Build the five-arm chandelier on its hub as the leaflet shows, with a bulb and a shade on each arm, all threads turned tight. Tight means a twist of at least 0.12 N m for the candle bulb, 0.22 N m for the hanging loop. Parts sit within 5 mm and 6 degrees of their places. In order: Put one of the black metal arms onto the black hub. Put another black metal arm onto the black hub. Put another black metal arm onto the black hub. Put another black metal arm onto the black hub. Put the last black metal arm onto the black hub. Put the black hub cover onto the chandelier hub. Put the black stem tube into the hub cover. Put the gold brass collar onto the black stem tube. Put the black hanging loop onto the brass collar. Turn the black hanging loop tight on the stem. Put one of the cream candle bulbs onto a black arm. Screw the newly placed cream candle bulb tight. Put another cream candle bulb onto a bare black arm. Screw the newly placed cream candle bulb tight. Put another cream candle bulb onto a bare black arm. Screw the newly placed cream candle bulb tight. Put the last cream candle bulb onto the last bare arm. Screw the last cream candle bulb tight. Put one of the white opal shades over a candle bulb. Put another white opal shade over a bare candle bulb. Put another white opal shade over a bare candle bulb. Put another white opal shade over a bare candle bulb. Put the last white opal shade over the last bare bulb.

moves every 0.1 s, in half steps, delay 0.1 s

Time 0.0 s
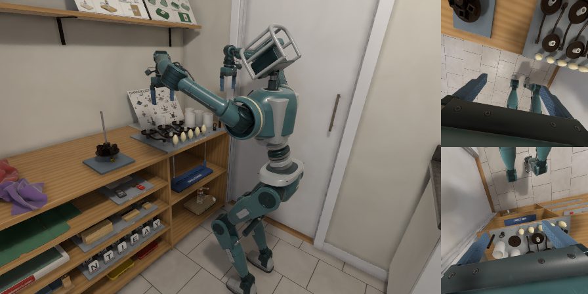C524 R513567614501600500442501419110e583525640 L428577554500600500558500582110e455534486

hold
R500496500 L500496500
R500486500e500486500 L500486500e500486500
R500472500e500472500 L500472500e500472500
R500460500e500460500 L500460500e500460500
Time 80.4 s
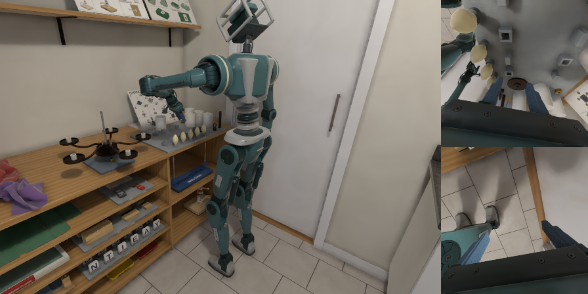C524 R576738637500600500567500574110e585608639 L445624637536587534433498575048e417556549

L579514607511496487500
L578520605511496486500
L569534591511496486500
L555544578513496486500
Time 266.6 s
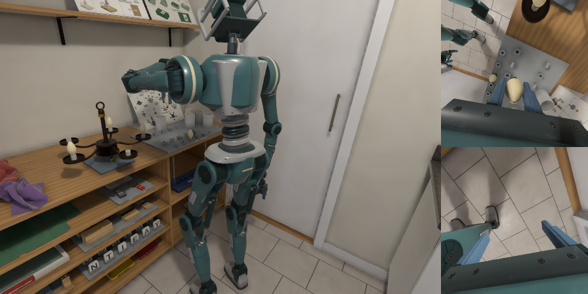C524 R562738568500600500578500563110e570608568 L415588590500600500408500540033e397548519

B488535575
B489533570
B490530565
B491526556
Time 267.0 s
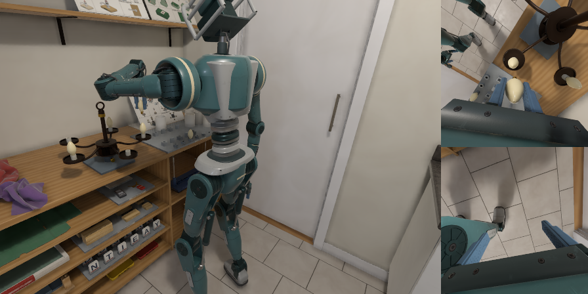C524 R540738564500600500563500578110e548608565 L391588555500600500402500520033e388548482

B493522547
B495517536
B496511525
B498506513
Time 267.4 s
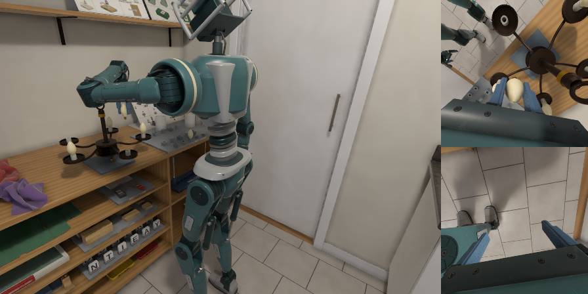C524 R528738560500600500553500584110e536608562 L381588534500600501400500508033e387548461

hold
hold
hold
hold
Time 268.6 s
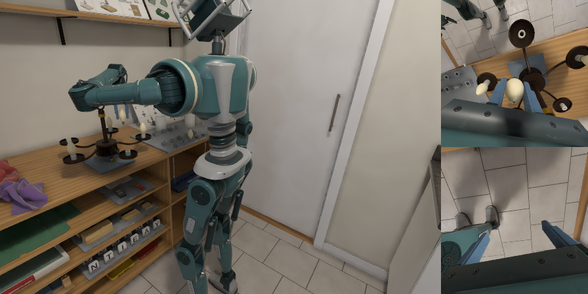C524 R528738560500600500553500585110e535608562 L385592524500600500417500445033e385550450

L519520456498404499500
L519520456498402499500
L519520456498402499500
L519520456498404499500
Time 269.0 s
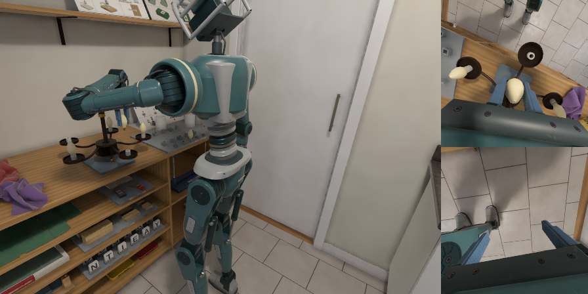C524 R527738560500600500553500585110e535608562 L389596515500600500473500404033e385554441

L519520456498404499500
L518520458500404500500
L517522460500402500500
L517526464498402499500
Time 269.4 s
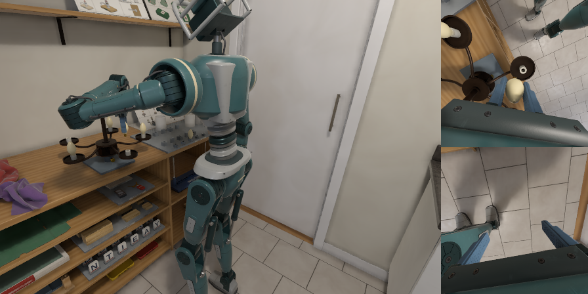C524 R527738560500600500553500585110e535608562 L393601506500600501541501409033e387559432

L515530469498406499500
L509538478498418499500
L505546489500436500500
L502542496500464500500
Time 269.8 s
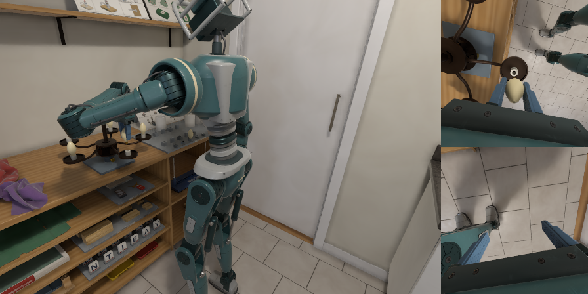C524 R528738560500600500553500585110e535608562 L395609501500600500585500448033e390565427

L501532498
L500518500
L500510500
hold
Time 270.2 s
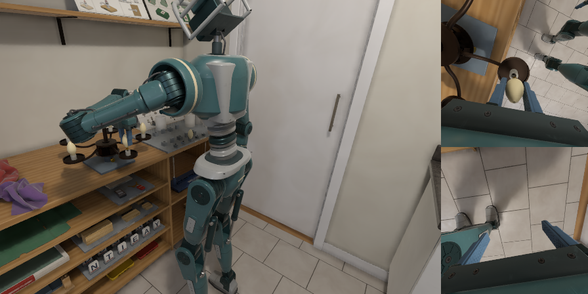C524 R528738560500600500553500585110e535608562 L395613501500600500588500453033e390567427

hold
hold
L499500502500496500500
L497502505500486500500
L498506508500484500500
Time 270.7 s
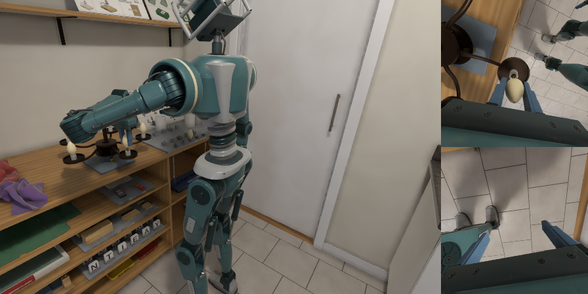C524 R528738560500600500553500585110e535608562 L395614501500600500589500455033e391567427

L499510506500490500500
L499512502
L500512500
L500512500
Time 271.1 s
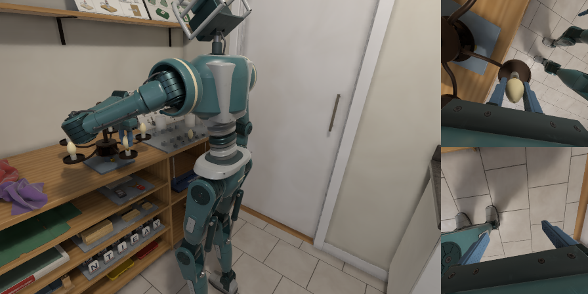C524 R528738560500600500553500585110e535608562 L395616502500600500592500460033e391568428

L500510500
L500510500
L499498502
hold
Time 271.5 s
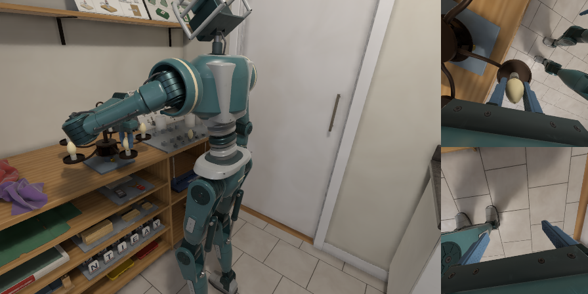C524 R528738560500600500553500585110e535608562 L395617502499600500592501460033e391569427

L499498502
hold
hold
hold
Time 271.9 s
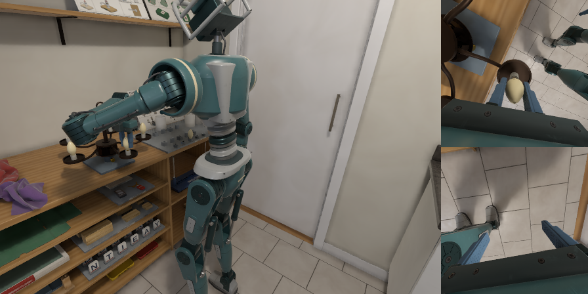C524 R527738560500600500553500585110e535608562 L395617502500600500592500460033e391569428

L499500502500546500500
L499500502500590500500
L497500501501610498500
L497502501503612499500
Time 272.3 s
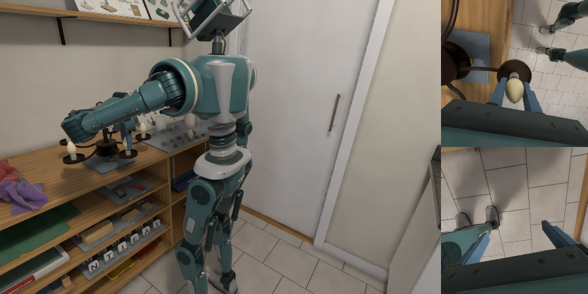C524 R528738560500600500553500585110e535608562 L395617502500600500560500420033e390566428

L497502501503612499500
L499502502502612501500
L499502502500610500500
L497502501500610500500
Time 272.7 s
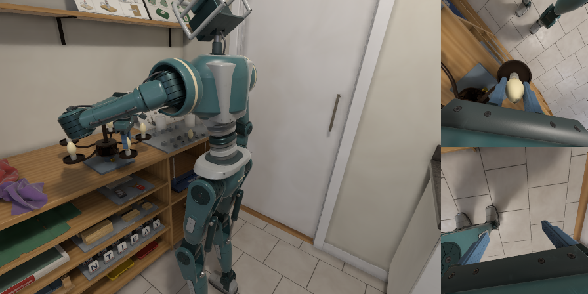C524 R528738560500600500553500585110e535608562 L395617502500600500483500401033e389563428

L497502501501614498500
L497502501503612499500e493478501
L497502501502612501500
L498502504502612501500
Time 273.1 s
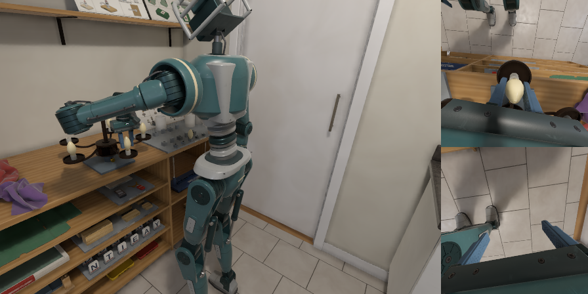C524 R527738560500600500553500585110e535608562 L395617502500600500416499445033e387559428

L498502504501612498500
L499502502501612498500
L497502501501612498500
L499504502501614498500
